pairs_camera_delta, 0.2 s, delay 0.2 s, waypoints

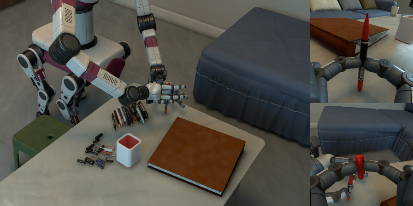R 66 -75 1837, 73 -20 65, 68 34 -66, 6, tips 0 -15 128, 23 78 145, 0 9 131, -23 78 145. L 57 -1 1919, 18 67 -72, -98 7 -19, 3, tips 0 13 129, 23 -89 140, 0 -8 132, -23 -77 145. Camera 1240, 6 -79 -61

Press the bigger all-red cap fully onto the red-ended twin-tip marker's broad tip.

R: position x=-1 y=-5 z=+0 rotation rx=+7.2 ry=+5.3 rz=+2.9 grip=-6 thumb thumb_x=+0 thumb_y=+5 thumb_z=-2 index index_x=+0 index_y=+0 index_z=+0 middle middle_x=+0 middle_y=-12 middle_z=-8 ring ring_x=+0 ring_y=+0 ring_z=+0 | L: position x=-1 y=+3 z=-2 rotation rx=+0.1 ry=+0.0 rz=+0.0 grip=-3 thumb thumb_x=+0 thumb_y=-8 thumb_z=-5 index index_x=+0 index_y=-1 index_z=-1 middle middle_x=+0 middle_y=+12 middle_z=-7 ring ring_x=+0 ring_y=+0 ring_z=+0
